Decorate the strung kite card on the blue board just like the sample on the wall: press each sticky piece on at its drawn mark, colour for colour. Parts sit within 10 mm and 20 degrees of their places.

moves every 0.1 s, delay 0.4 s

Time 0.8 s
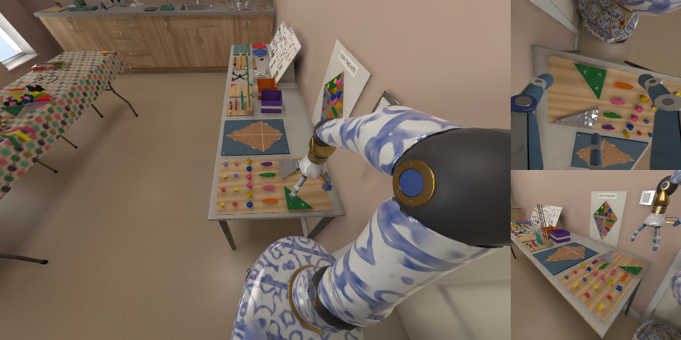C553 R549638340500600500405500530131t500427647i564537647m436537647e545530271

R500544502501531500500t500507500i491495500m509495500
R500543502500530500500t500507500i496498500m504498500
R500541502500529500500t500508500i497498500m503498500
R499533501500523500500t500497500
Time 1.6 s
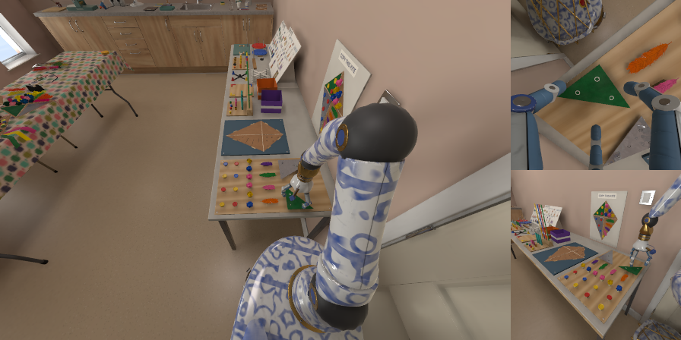C553 R548673344500600499461500592093t500444647i546527647m454527647e543542298

hold
R500500500
R501506501
R502516501502501500500
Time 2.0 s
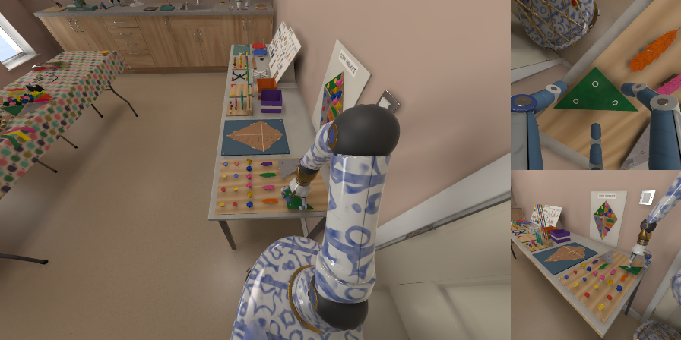C553 R548678344500600500470500595088t500445647i544525647m456525647e542545303

R502521501
R501520500i499499500m501500500
R500514500t500505500i496497500m505497500
hold
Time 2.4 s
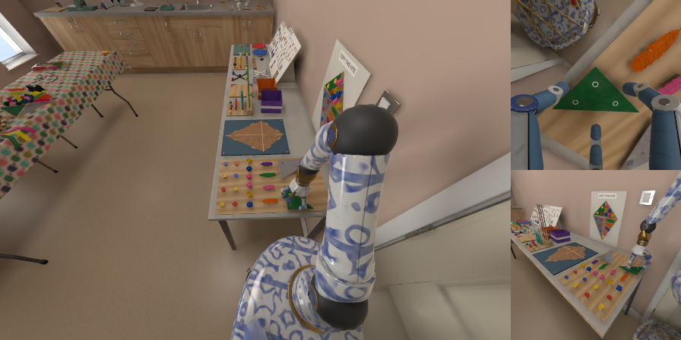C553 R548680345500600501470499595089t500447647i545526646m455526646e543546304

Rt500505500i495497500
Rt500505500i495498500m504497500
R500500500t500505500i496498500m504497500
Rt500505500i496498500m504497500
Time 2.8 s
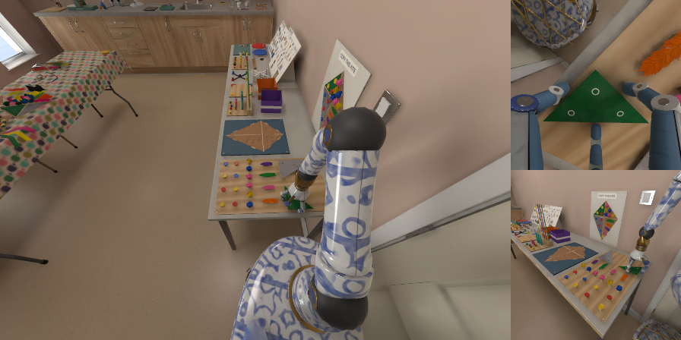C553 R548687345500600502470498595084t500449647i543525646m457525646e544551310

Rt500499500i500500501m504498500
Rt500503500i497498500
Rm503499500
Rt500504499m502499500
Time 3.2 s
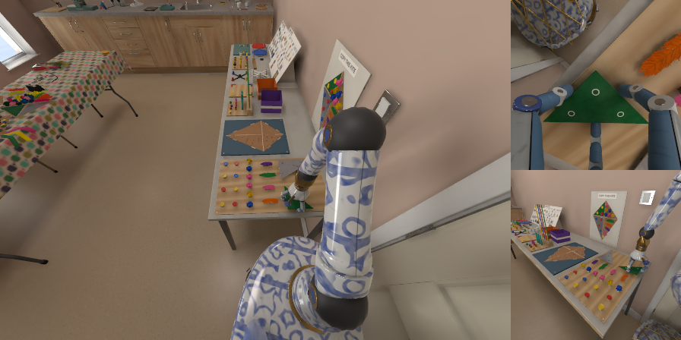C553 R548687345500600502470498595074t500454647i539523647m462522646e544551310

R500495500t500503499
R500488501498500500500
R500479500
R500473500
R500474499
R500481500
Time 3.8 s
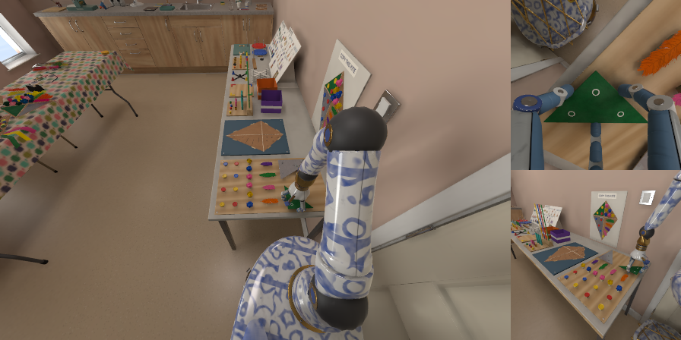C553 R548686345500600501470499595074t500455647i539522647m462522647e544550309

R500489500
hold
R500499500
hold
